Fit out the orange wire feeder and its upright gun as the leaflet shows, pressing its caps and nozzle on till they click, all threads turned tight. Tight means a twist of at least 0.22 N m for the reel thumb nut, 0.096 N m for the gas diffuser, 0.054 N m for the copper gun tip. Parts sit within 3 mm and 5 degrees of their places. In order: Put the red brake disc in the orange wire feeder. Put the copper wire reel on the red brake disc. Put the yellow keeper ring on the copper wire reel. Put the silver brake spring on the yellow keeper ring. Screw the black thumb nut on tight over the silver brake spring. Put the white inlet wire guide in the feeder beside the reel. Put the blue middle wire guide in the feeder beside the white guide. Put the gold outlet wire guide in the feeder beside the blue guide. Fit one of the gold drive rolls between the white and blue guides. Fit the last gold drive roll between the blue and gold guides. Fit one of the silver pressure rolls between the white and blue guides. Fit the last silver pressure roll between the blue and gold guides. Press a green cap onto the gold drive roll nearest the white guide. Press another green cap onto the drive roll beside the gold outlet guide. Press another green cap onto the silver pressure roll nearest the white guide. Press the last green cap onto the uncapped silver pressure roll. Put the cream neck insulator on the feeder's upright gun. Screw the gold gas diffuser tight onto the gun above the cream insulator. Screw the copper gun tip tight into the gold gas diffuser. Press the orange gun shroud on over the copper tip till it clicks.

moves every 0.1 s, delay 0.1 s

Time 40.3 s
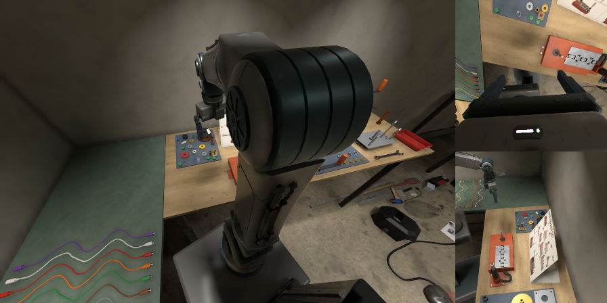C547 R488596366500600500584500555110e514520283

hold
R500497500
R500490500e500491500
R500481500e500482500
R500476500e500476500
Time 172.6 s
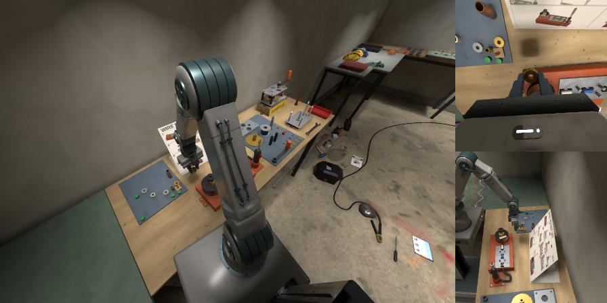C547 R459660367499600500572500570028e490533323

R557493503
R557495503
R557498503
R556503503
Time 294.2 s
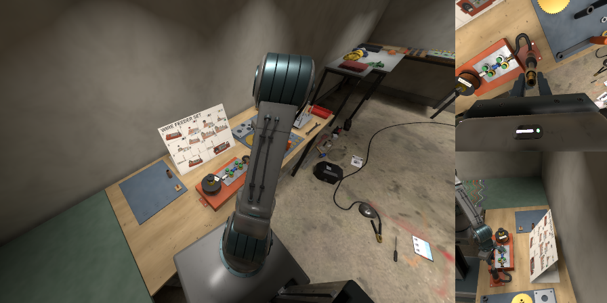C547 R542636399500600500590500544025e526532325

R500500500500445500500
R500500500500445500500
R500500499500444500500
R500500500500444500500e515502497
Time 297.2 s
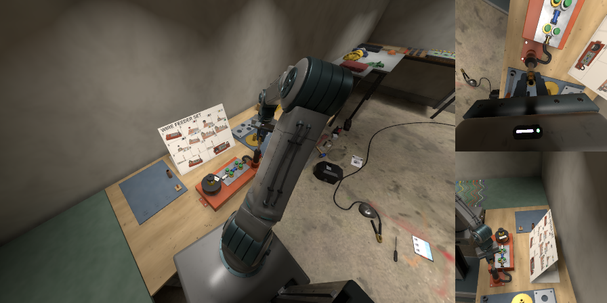C547 R542636399500600500409500542016e540533322

R500502500500533500500
R500502500500546500500
R500502500500554500500
R500502500500555500500
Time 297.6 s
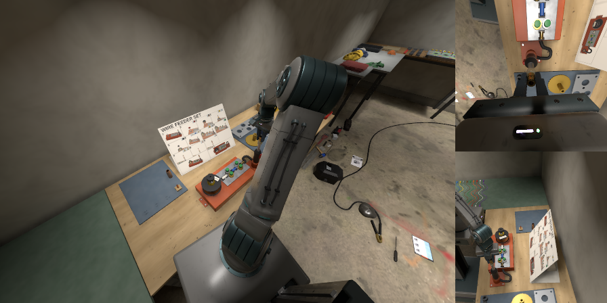C547 R542636399500600500434500575016e538533323

R500502500500555500500
R500502500500556500500
R500502500500556500500
R500502500500556500500
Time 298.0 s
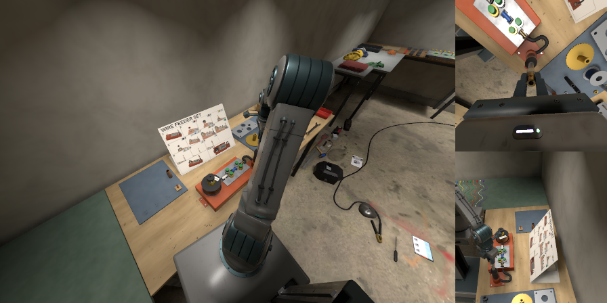C547 R542636399500600500504500600016e533532324

R500502500500555500500
R500502500500555500500
R500502499500556500500
R500502499500556500500
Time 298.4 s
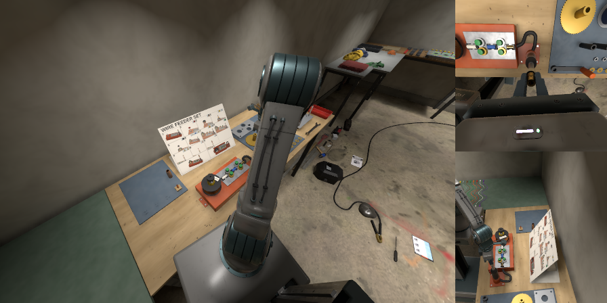C547 R542636399500600500571500570016e528532325

R500502499500555500500
R500502499500555500500
R500502499500556500500
R500502499500556500500e493501502
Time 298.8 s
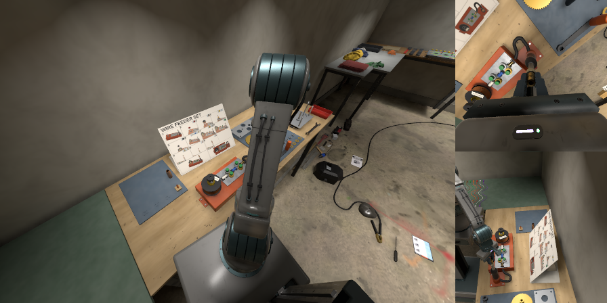C547 R542636399500600500600500501016e524532326

R500502499500556500500
R500502499500553500500
R500502499500541500500
R500502499500528500500
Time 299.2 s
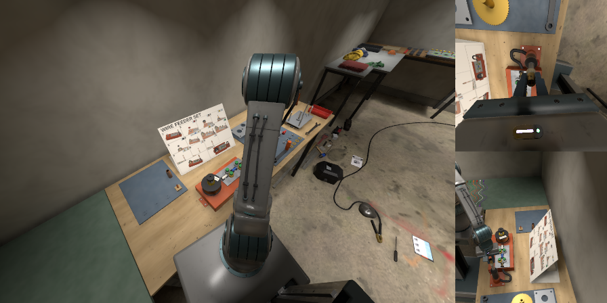C547 R542636399500600500573500432016e520532327

R499502500500521500500
R499502500500519500500
R499502500500519500500
R499502500500521500500
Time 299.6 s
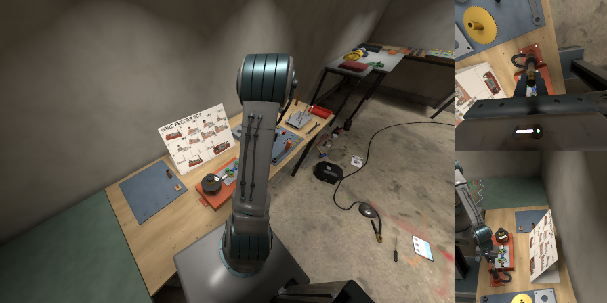C547 R542636399500600500547500412016e518532327

R500502500500532500500
R499502500500543500500
R499502500500540500500
R499502500500529500500
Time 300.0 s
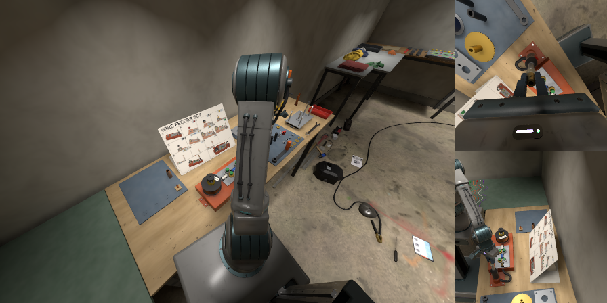C547 R542636399500600500506500400016e516532328

R499502500500522500500
R499502500500520500500
R499502500500520500500
R499502500500520500500
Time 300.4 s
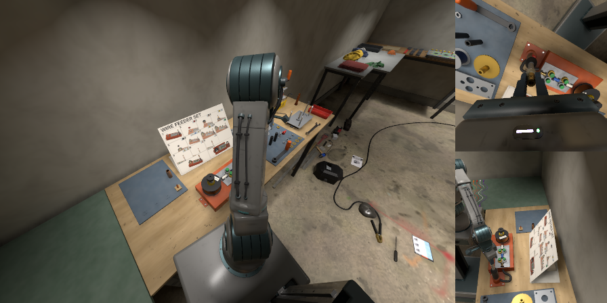C547 R542636399500600500471500404016e513533329

R499502500500520500500
R500500500500498500500
hold
R500500500500493500500
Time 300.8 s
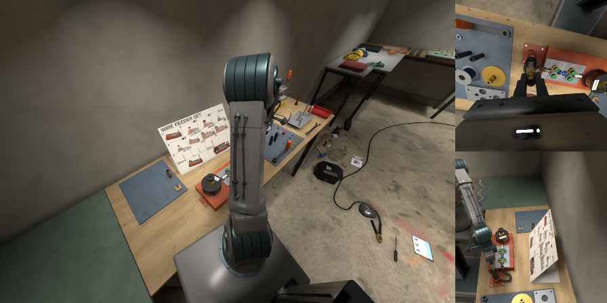C547 R542636399500600500454500411016e512533329

hold
hold
R500500500500503500500
R500500500500506500500
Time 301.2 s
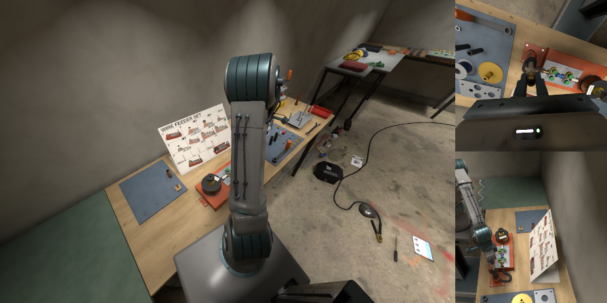C547 R542636399500600500460500409016e513533329

R500500500500509500500
R500500500500509500500
R500500500500509500500
R500500500500508500500
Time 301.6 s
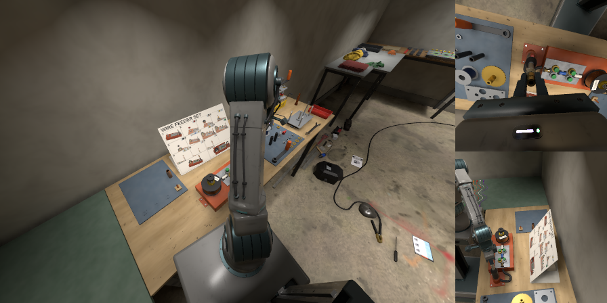C547 R542636399500600500450500414016e512533329

hold
R500500500500502500500
hold
hold
R500500500500502500500
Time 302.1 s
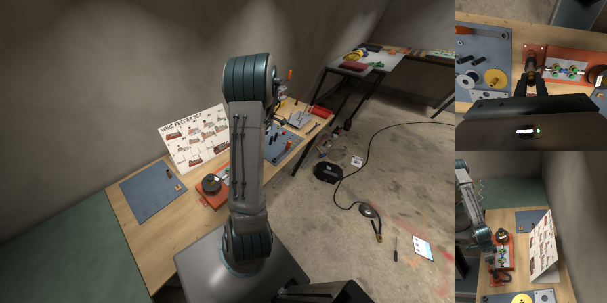C547 R542636399500600500444500417016e511533329

R500500500500504500500
R500500500500505500500
R500500500500505500500
R500500500500505500500
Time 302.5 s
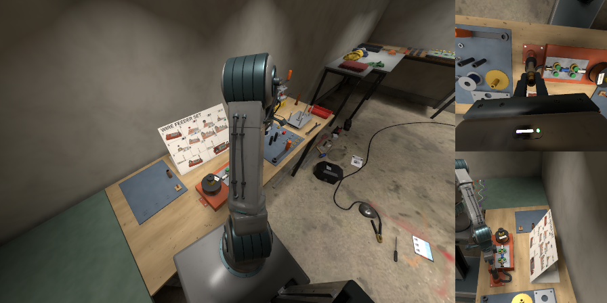C547 R542636399500600500441500419016e511533329

R500500500500504500500
R500500500500503500500
hold
hold
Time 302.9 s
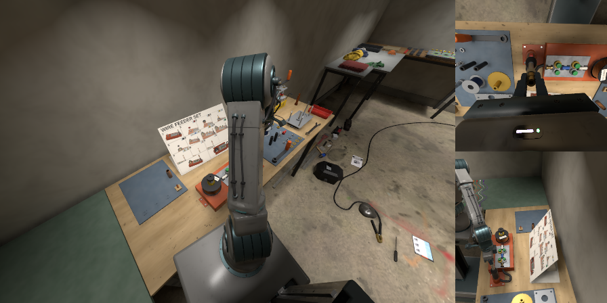C547 R542636399500600500436500423015e511533329

R500500500500502500492
R500500500500503500500
R500500500500504500500
R500500500500505500500
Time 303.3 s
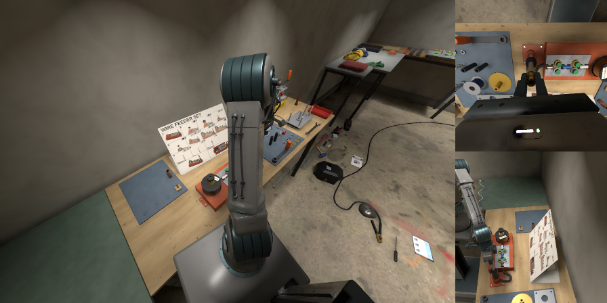C547 R542636399500600500434500425015e511533330

R500500500500506500500
R500500500500506500500
hold
hold
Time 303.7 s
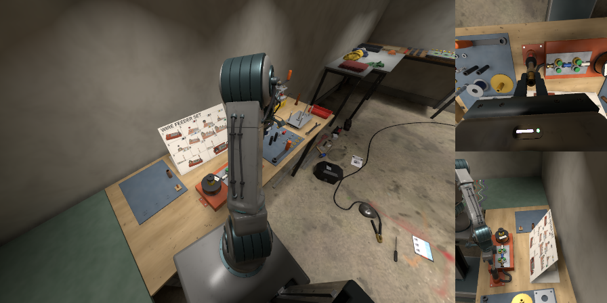C547 R542636399500600500430500429015e510533330

hold
R500500500500501500510
hold
hold
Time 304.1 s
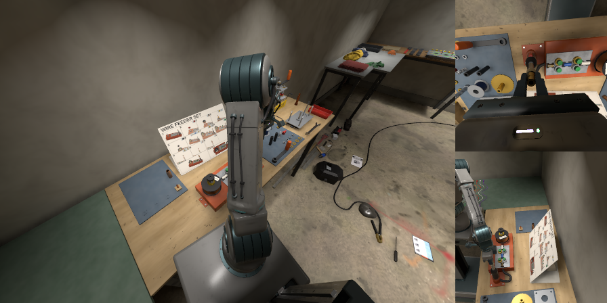C547 R542636399500600500429500430025e510533330

hold
R500496500
R500490500
R495482499500499500500
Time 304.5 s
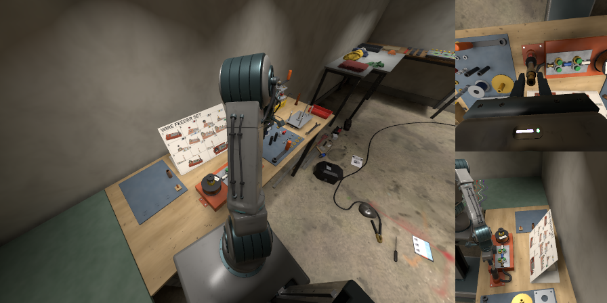C547 R542635399500600500428500430025e510533330

R485477498500497500500
R470481496500492500500
R453492493500487500500
R444502491500483500500
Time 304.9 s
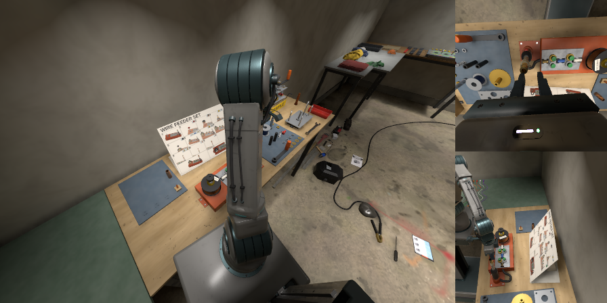C547 R534628398500600500434500425025e508531324

R445511493500481500500
R448515494500480500500
R449515492500480500500
R451515491500480500500
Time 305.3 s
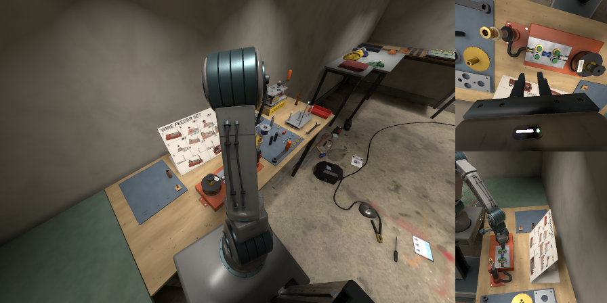C547 R512632394500600500456500410025e503529319

R454515491500480500500
R455515490500480500497
R456515488499480500500
R457515487500480501500
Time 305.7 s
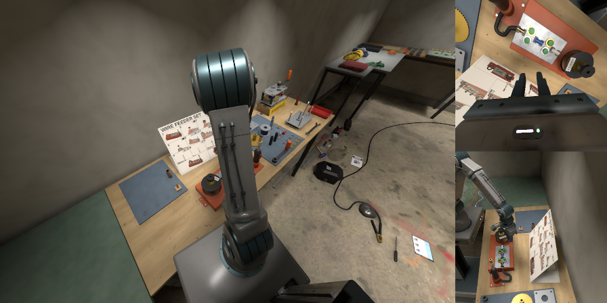C547 R493638390501600501482501402022e499529318

R458515486500480501500
R459514485500480500500
R459514483500479500500
R459515482500480500500
